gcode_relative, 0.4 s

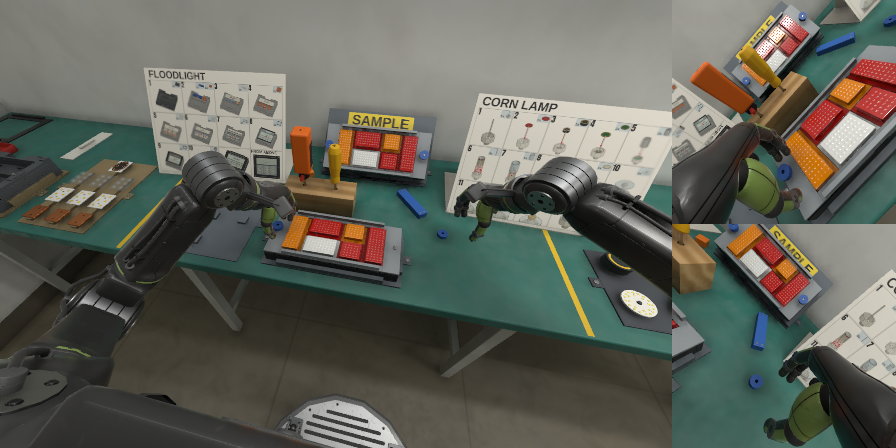R 544 -194 77, -1 1 -100, 97 24 -1, 57, tips 15 11 124, 23 83 125, 6 82 126, -10 40 66, -22 39 59. L 449 221 82, 0 4 -100, -98 21 1, 45, tips 15 -17 125, 24 -77 126, 6 -77 125, -10 -41 66, -21 -39 60. Base. Head 12 48. Camera 99 17 512, 65 14 -74, 21 -98 0

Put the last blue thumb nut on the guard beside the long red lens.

T1 G91 G1 X19.2 Y9.2 Z-30.5 A-0.4 B0.0 C0.6 S56.9
T2 G91 G1 X19.3 Y11.3 Z-8.7 A-2.4 B0.5 C10.3 S24.8
T2 M100 (thumb) 0.0 -8.6 -1.2
T2 M100 (index) 0.0 6.9 -1.0
T2 M100 (middle) 0.0 5.6 -1.2
T2 M100 (ring) 0.1 -0.3 -1.0
T2 M100 (little) 0.5 0.1 -1.2
